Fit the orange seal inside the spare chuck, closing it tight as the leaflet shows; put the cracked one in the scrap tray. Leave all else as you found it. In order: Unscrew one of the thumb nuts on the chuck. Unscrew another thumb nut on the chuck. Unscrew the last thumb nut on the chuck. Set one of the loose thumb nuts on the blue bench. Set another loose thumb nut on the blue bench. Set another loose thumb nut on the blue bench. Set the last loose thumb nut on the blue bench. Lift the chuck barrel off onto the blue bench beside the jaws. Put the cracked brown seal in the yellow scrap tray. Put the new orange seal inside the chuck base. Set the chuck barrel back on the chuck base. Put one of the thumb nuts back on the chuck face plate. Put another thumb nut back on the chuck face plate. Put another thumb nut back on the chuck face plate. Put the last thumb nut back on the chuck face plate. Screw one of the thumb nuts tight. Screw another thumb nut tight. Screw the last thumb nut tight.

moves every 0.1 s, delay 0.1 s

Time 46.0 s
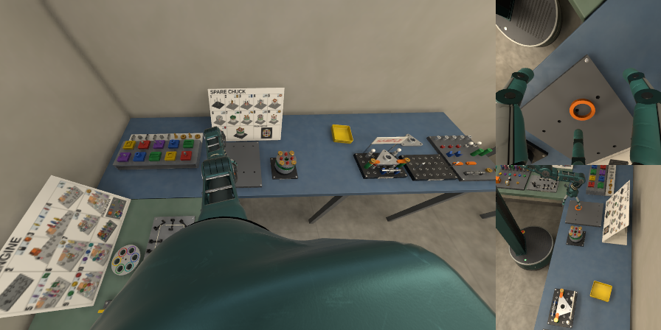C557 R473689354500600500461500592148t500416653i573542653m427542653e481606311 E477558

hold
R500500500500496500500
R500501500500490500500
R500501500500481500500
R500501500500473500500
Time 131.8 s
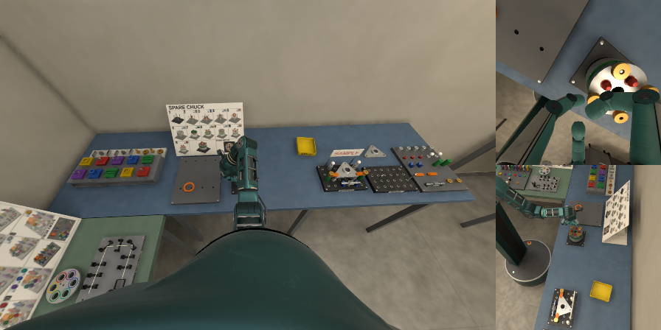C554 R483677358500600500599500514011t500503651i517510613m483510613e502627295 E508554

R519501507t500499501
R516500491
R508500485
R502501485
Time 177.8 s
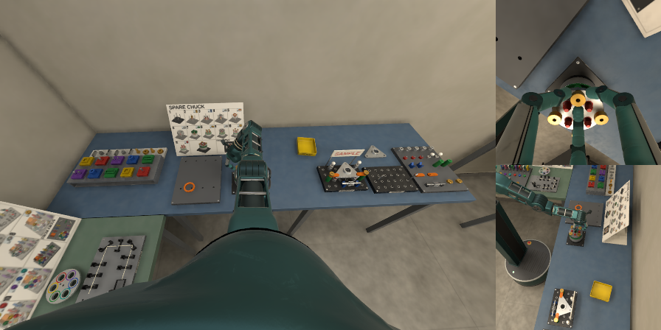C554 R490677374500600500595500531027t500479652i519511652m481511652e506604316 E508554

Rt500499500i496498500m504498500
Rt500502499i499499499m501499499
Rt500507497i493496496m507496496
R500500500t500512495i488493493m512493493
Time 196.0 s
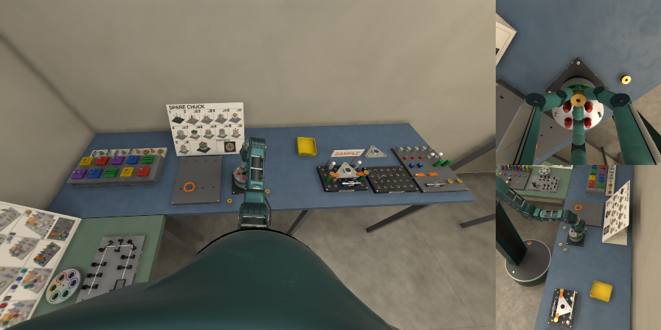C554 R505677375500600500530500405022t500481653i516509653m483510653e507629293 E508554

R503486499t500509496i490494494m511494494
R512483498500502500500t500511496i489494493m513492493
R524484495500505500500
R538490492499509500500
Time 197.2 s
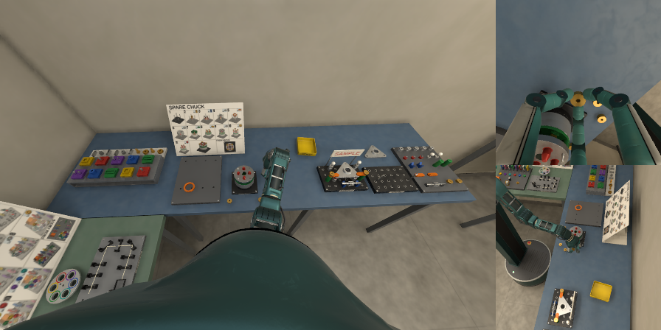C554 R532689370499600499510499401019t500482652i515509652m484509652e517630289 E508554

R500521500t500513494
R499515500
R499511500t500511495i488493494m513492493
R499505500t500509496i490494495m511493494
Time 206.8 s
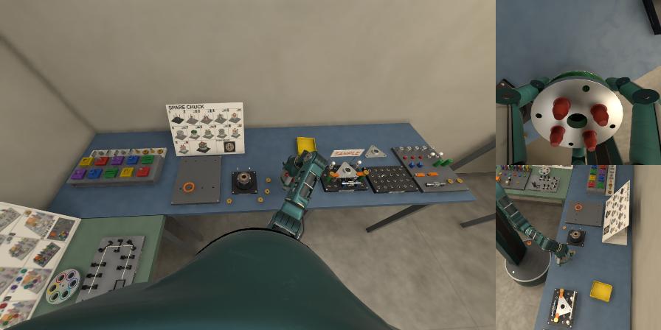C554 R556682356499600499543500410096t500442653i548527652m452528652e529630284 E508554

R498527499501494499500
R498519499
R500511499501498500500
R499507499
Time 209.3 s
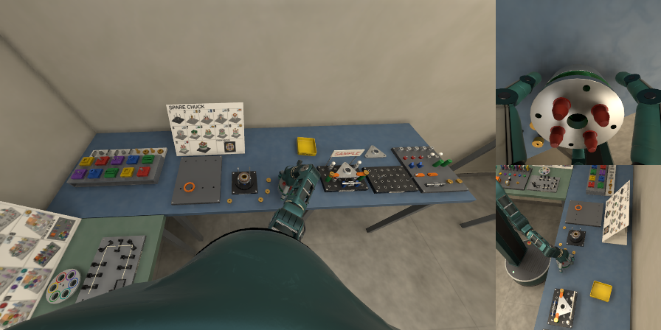C554 R556699356500600500550500413128t500427653i563536653m438536653e531628286 E508554

R500494500
R501485500
R500473500
R500463500
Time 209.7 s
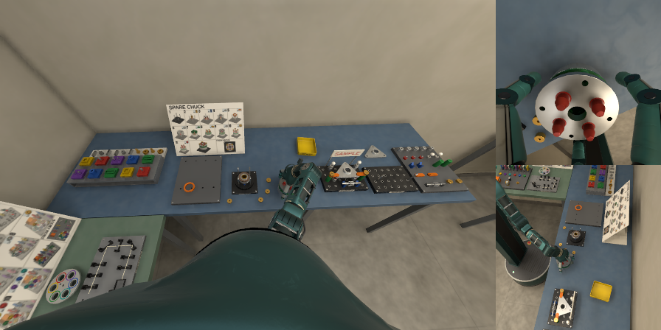C554 R556695356500600500550500413128t500427653i563536653m438536653e531629285 E508554

R499456500500502500500
R498454500499504500500
R484463503499503500500
R466476507
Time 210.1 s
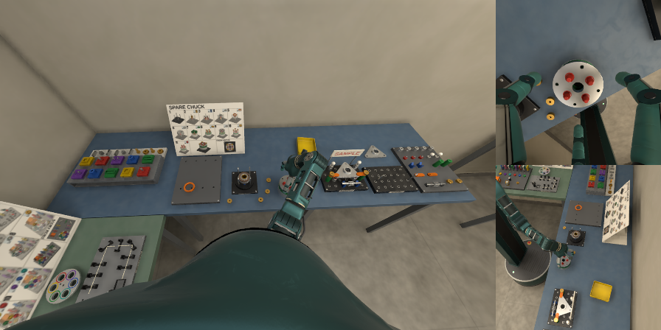C554 R555676357500600500546500411128t500427653i563536653m438536653e530629285 E508554

R453489509500499501500
R449496510500498500500
R448499510500497500500
R449500510500497500500
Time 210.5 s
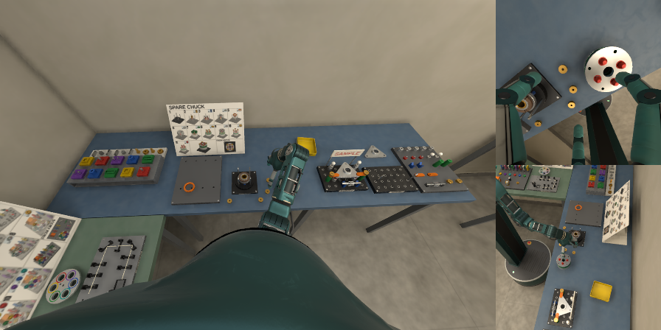C554 R535672360500600500548500412128t500427653i563536653m438536653e522631285 E508554

R449500510500497501500
R449500509500497501500
R451500509500497500500
R453500509500497500500
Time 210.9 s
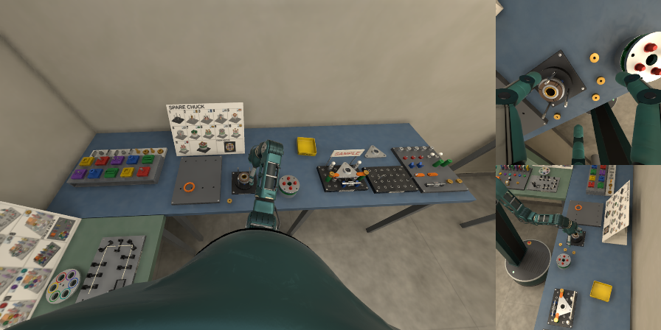C554 R513672364500600500552500415128t500427653i563536653m438536653e513632286 E508554

R462500508
R474500505500499501500
R487500503
R495500501
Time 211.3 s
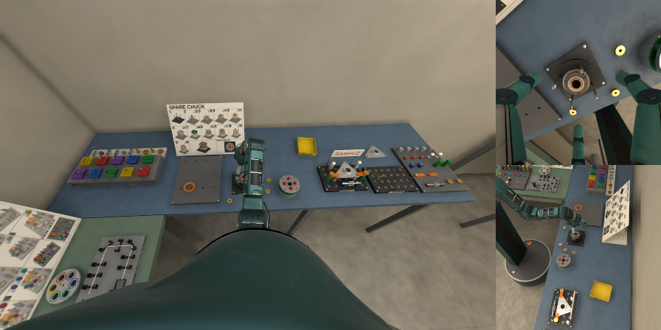C554 R499672367500600500554500416128t500427653i563536653m438536653e507631288 E508554

hold
hold
R501506499500499500500t500505500i497498500m502499500
R502513499t500510500i492496500m507496500
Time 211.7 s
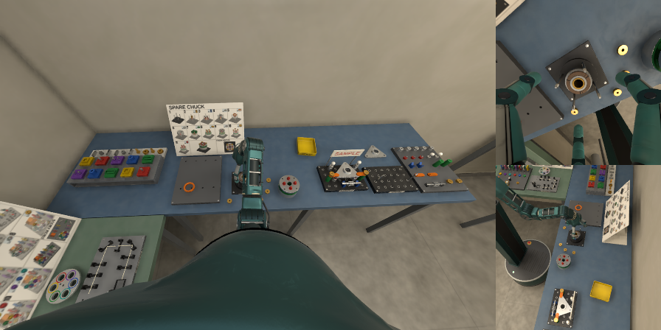C554 R498672367500600500554500416128t500427653i563536653m438536653e506631289 E508554

R502516500t500512500i490494500m509495500
R501515500i490494500m509495500
R501514500t500505500i490494500m510495500
R500515500t500503500i490494500m510494500
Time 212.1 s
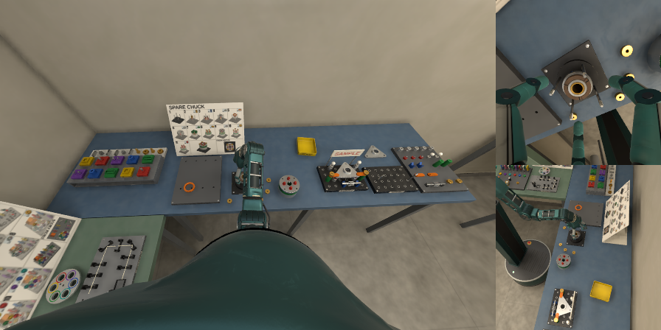C554 R498679367500600500555500416104t500440653i552530653m448530653e506632287 E508554

R500515500t500505500i490494500m510494500
R500515500t500507500i490494500m510494500
R500514500t500508500i496498500m504498500
R500512500t500508500i496497500m505497500
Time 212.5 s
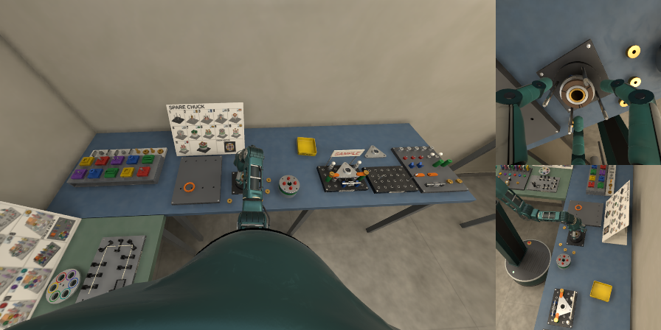C554 R498685367500600500555500416081t500446653i540523653m460523653e506632287 E508554

Rt500510500
R500502499t500511498i484491496m516491496
Rt500501500i498499500m502499500
R500500500t500506499i495497499m505497499
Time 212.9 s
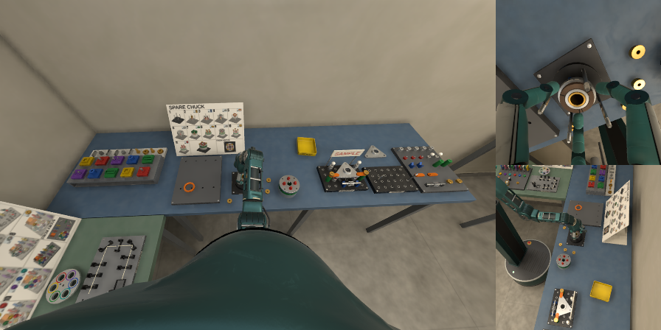C554 R498688367500600500555500416059t500459652i531518651m469518651e506633286 E508554

Rt500499501i503502502m497502502
Rt500504501i497498501m503498501
Rt500504501i497498501m503498501
Rt500505500i495497500m505497500
Rt500506500i495497500m501499500
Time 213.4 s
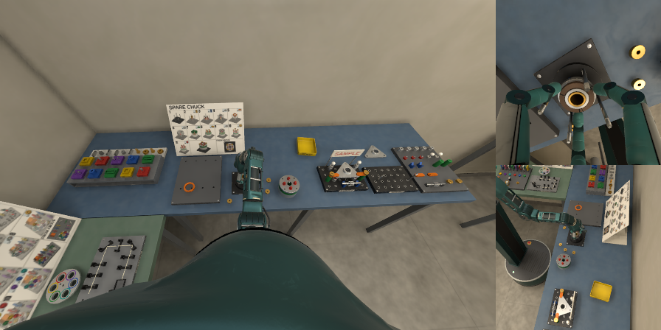C554 R498688367500600500555500416056t500461653i530517653m469518653e506633286 E508554

Rt500503499i497498499m504498499
Rt500506498i493496497m509495497
Rt500508497i491495496m511494496
hold
hold
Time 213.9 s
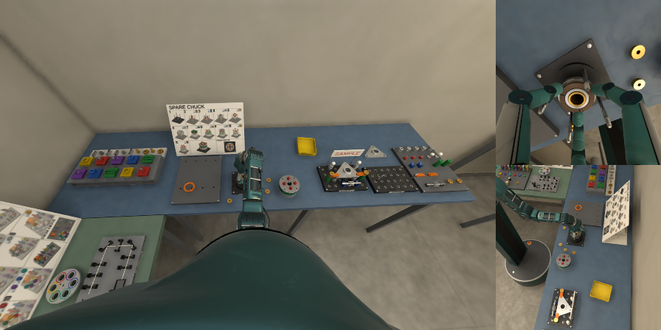C554 R498688367500600500555500416053t500463652i529517652m470517653e506633286 E508554

R500495500
R500489500
R500483500
R500478500
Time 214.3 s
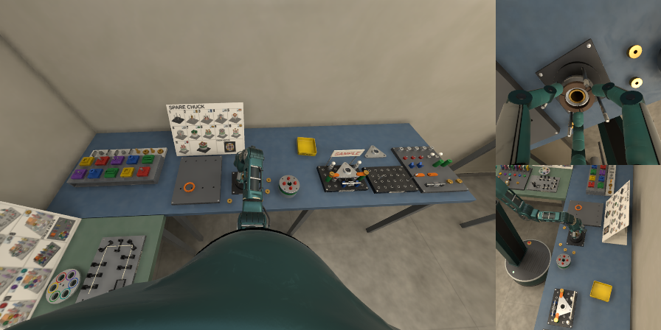C554 R498685367500600500555500416053t500463652i529517652m470517652e506633286 E508554

R500471500
R500468500
R500473500
R500481500
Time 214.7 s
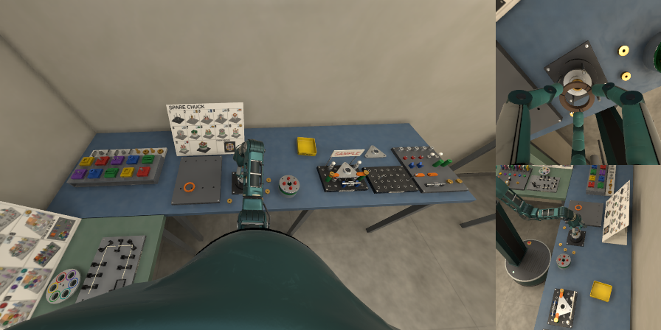C554 R498673367500600500555500416053t500463652i529517652m470517652e506632288 E508554

R500490500
hold
hold
hold
B503500497
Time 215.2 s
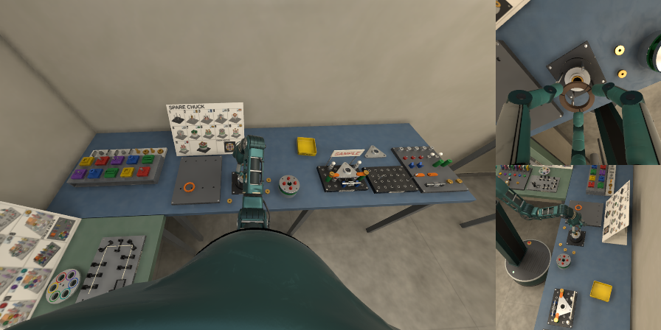C554 R498669367500600500555500416053t500463652i529517652m470517652e506631289 E508554

B512500488
B524499474
R502502504 B537499460
B548498450
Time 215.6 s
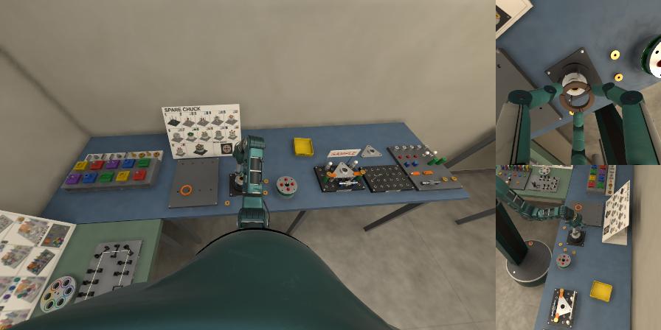C554 R499668368500600500555500416053t500463652i529517652m470517652e507631291 E508554

R503503505 B556497441
B561496435
R502500500500501500500 B564496433
B563496434
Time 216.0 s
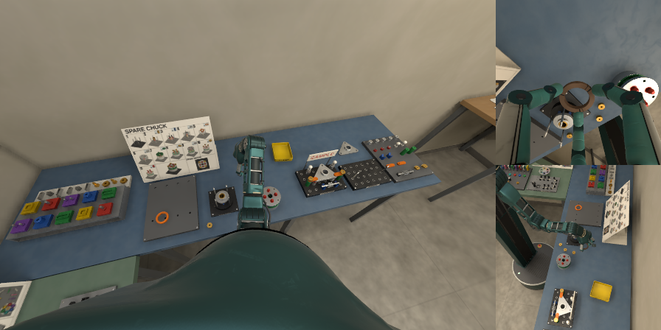C554 R499669367500600500555500416053t500463652i529517652m470517652e507631289 E508554

B560496437
B554497444
B545498454
R499499497 B535498463
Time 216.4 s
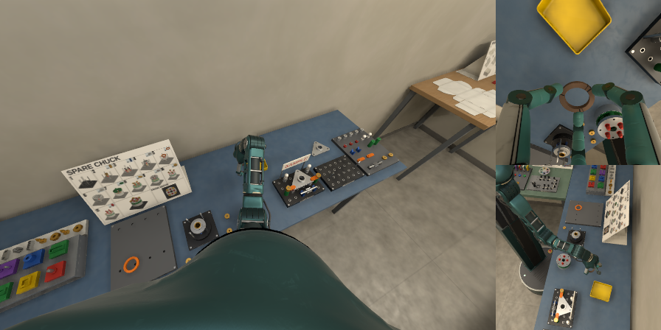C555 R499669367500600500554500416053t500463652i529517652m470517652e506631288 E508554

B523499476
B510499491
R497497496501499500500
hold
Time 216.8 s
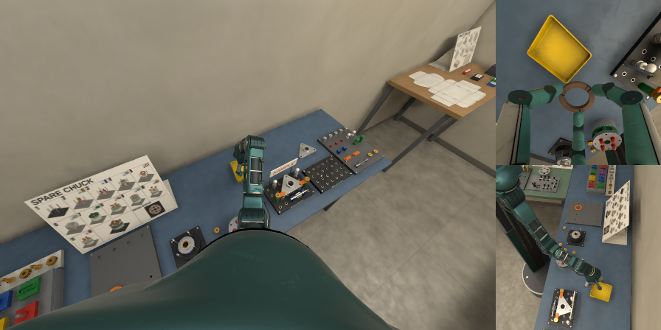C555 R498670367500600499554500416053t500463652i529517652m470517652e506631288 E508554

hold
hold
hold
hold
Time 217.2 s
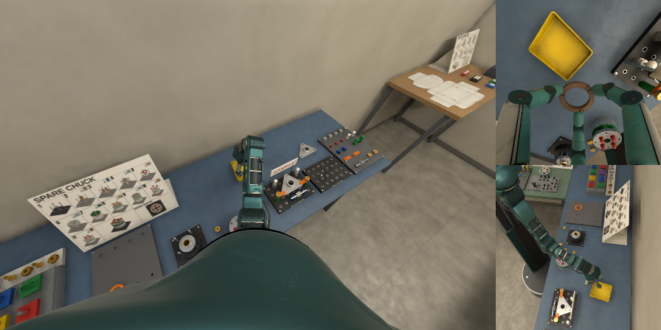C554 R498669367500600500555500416053t500463652i529517652m470517652e507631290 E508554

hold
hold
hold
R498501507500498500500
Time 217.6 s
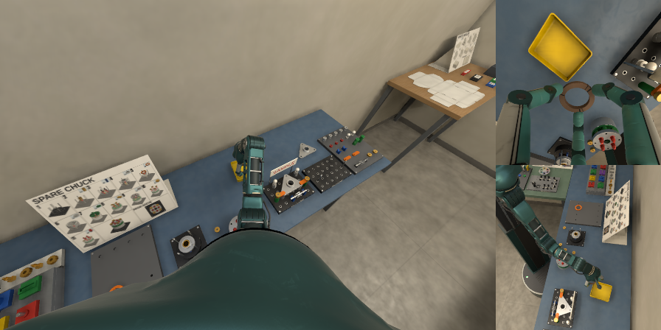C554 R498669367500600500555500416053t500463652i529517652m470517652e506631289 E508554

R496502516500496500500
R492504526500494500500
R489507532500493500500
R489512533500492500500
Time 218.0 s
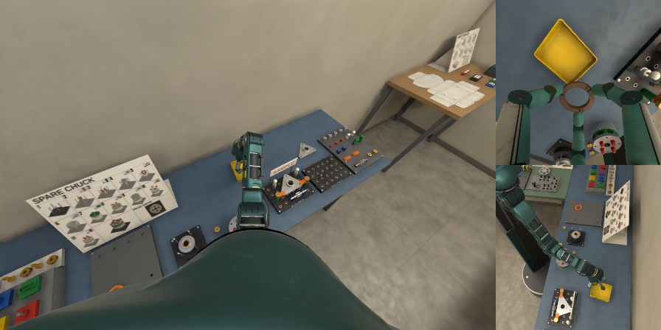C554 R496670373500600500559500419053t500463652i529517652m470517652e506627295 E508554

R490516530501492500500
R494516519501494500500
R498514508501497500500
R500508502
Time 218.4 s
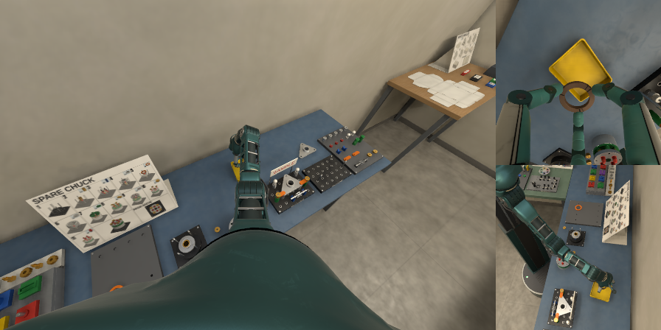C554 R492676385500600499567500426053t500463652i529517652m471517652e505616306 E508554

R500502500
hold
hold
R500503500
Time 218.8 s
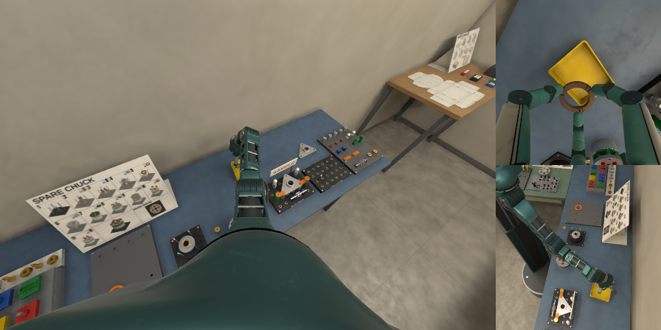C554 R492678386500600500568500427053t500463652i529517652m471517652e505616307 E508554

R500509500e500509500
R500517500e500517500
R500521500e500521501
R500519500e500520501
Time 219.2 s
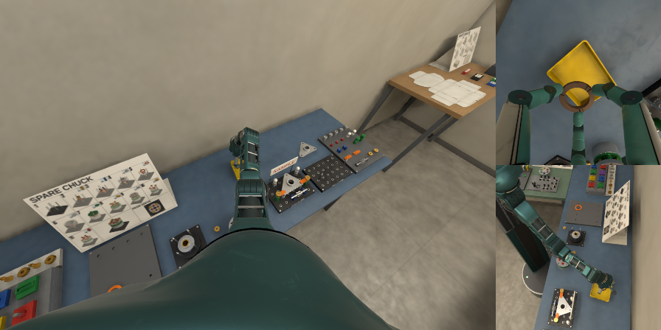C554 R492679386500600500568500427053t500463652i529517652m471517652e505616307 E508554

R500513500e500516500
Re500508500
hold
R500500500
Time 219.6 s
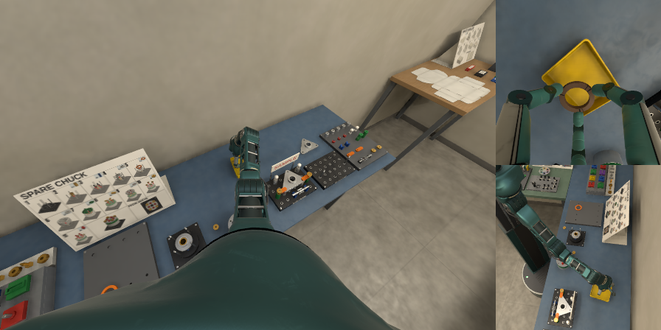C554 R492678386500600500568500427053t500463652i529517652m471517652e505616306 E508554

hold
hold
R500509500
R501517501500499500500
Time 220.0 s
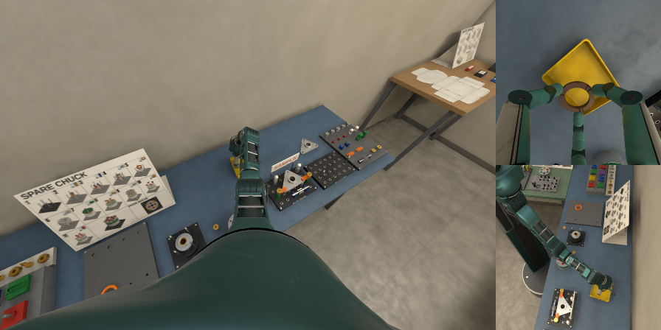C554 R492678386500600500568500427053t500463652i529517652m471517652e505616307 E508554

R501521501
R500521501
R500519500
R500515500
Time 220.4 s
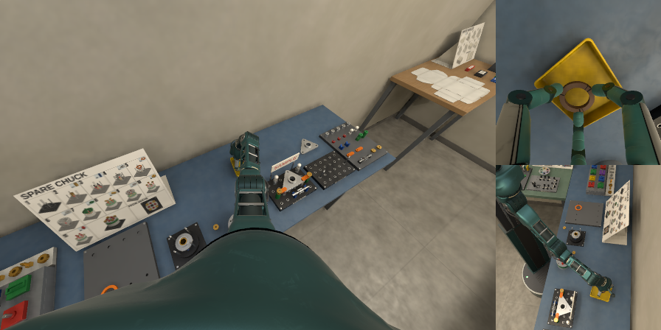C554 R492687386500600500568500427053t500463652i529517652m471517652e505613309 E508554

R500509500
hold
hold
Rt500506498i494495498m506496498
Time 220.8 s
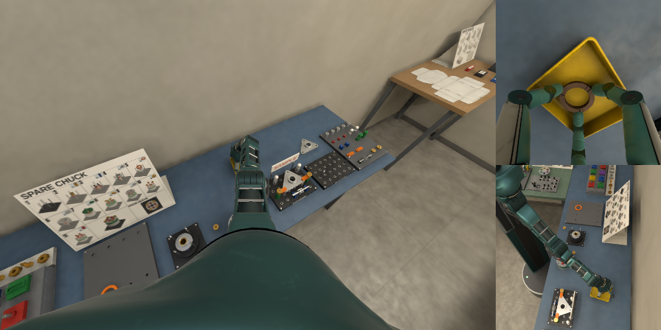C554 R492691386500600500568500427053t500463652i529517652m471517652e505611311 E508554

Rt500502500i498498500m502499500
Rt500499500i501500500m499500500
Rt500499500i501501500m499501500
Rt500498500i502501500m498501500
Rt500498500i502501500m498501500
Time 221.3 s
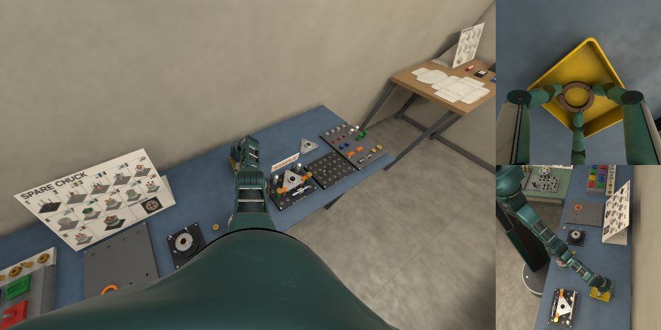C554 R492691386500600500568500427056t500461653i530517652m470517652e505611311 E508554

Rt500496500i504502500m496502500
Rt500498500m495503500
Ri504502500
Rt500501500m496502500
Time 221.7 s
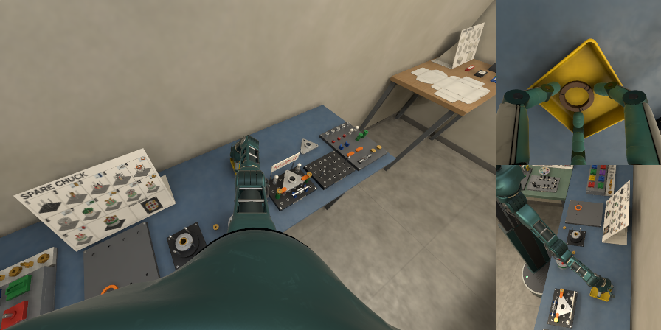C554 R492691386500600500569500427061t500458653i533519652m467519652e505611311 E508554

R500499500
R500491501
R500481500i503502500m497502501
R501474493
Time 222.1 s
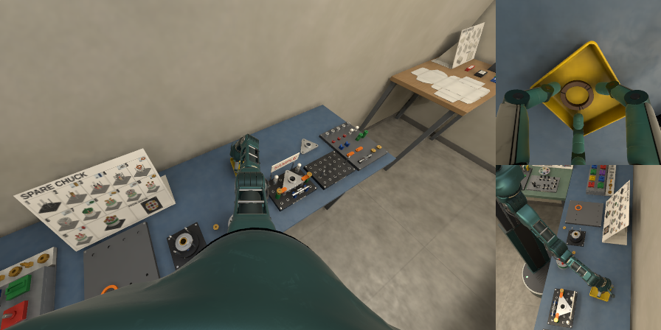C554 R492688386500600500569500427065t500459653i535520652m464521652e505612310 E508554

R503470485m500500501
R505469475m501499500
R506470468
R505476471
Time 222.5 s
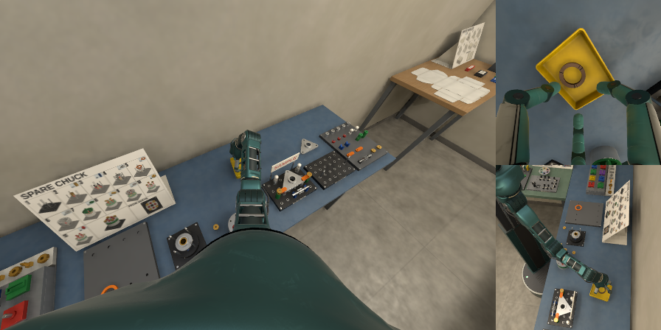C554 R494676378500600501569501427066t500459653i536521652m464521653e505622301 E508554

R503483480
R501492490
R500498497
hold
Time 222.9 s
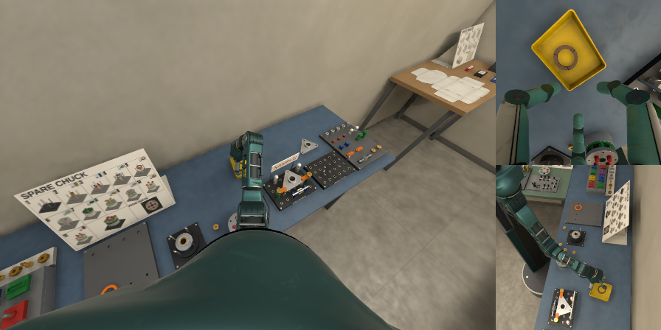C554 R495669371500600501569501427066t500459653i536521652m464521653e506628294 E508554

hold
R500499500
R500495500e500495501
R500487500e500487501
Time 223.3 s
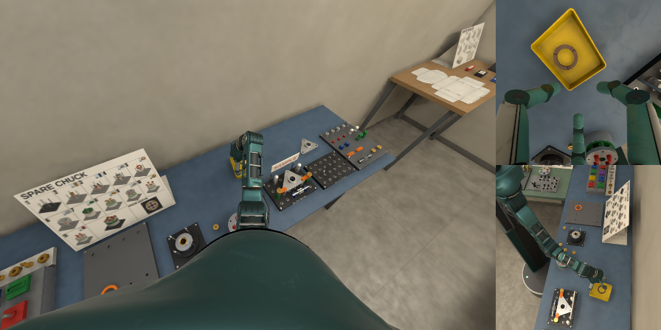C554 R495669371500600500569500427066t500459653i536521652m464521653e506628294 E508554

R500480500e500480501
R500479500e500478500
R500482500e500481500
R500490500e500489500
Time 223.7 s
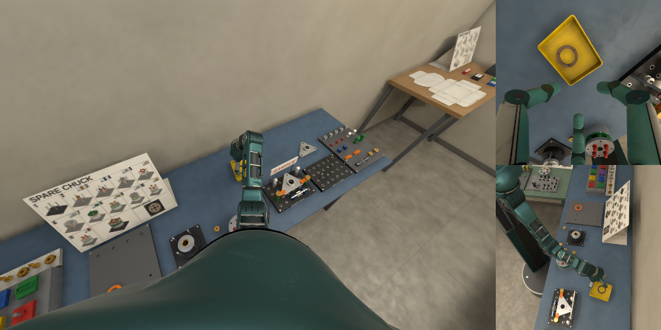C554 R495669371500600500569500427066t500459653i536521652m464521653e506629294 E508554

hold
hold
hold
hold
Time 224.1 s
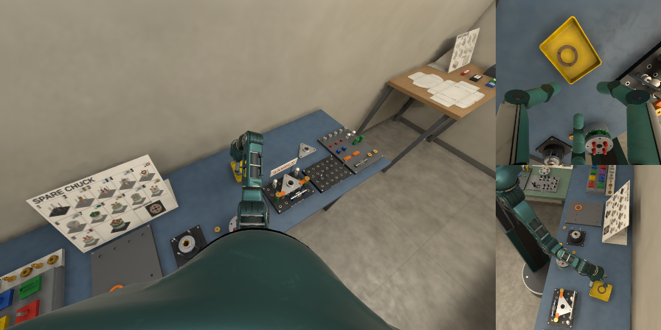C554 R495669371500600500569500427066t500459653i536521652m464521653e506628294 E508554

B499500501
B493500508
B481500519
B468499529
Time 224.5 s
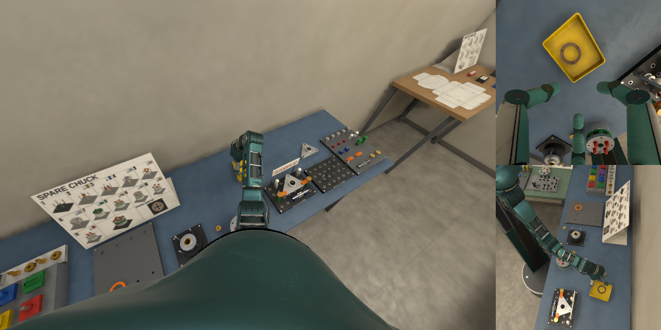C555 R495670370500600500569500427066t500459653i536521652m464521653e506628293 E508554

R497497495 B456499535
B447499543
B440499551
B438498557
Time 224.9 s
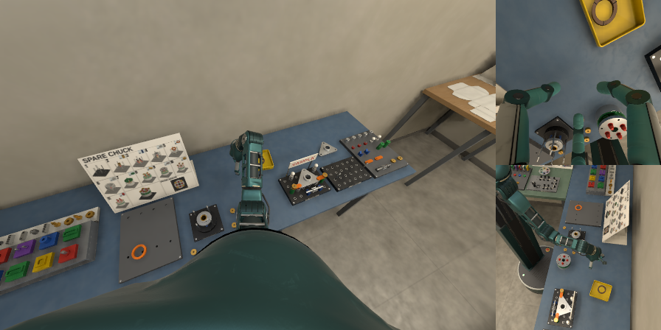C554 R495669371500600500569500427066t500459653i536521652m464521653e508628297 E508554

R501500500 B438498560
B440499558
B445499554
B453499549
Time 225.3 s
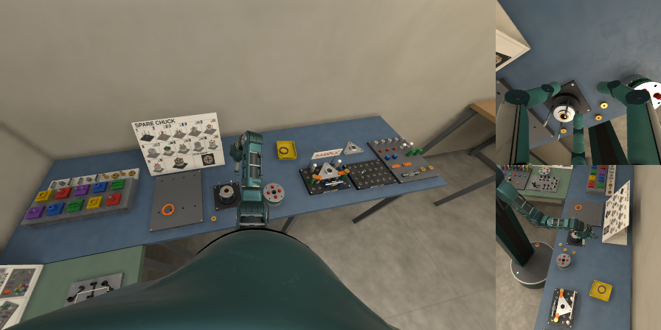C554 R495669371500600500569500427066t500459653i536521652m464521653e508628297 E508554

B463500538
B475501525
B488501513
R503503505
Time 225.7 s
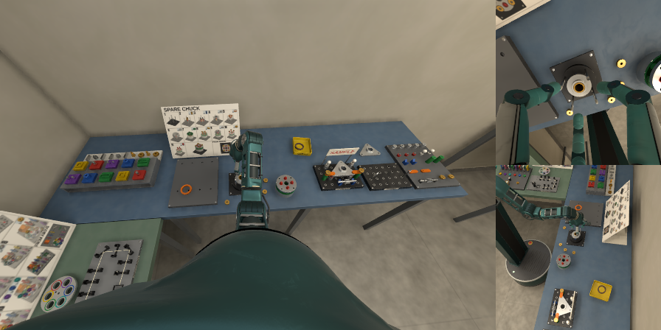C554 R495669372500600501569500427066t500459653i536521652m464521653e507628296 E508554

hold
R501501502
hold
hold
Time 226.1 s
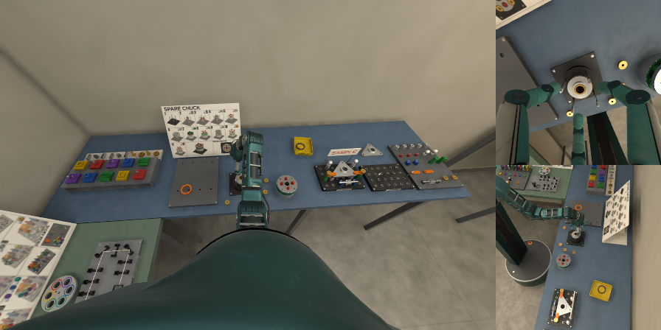C555 R495670370500600500569500427066t500459653i536521652m464521653e506628293 E508554

hold
hold
hold
hold
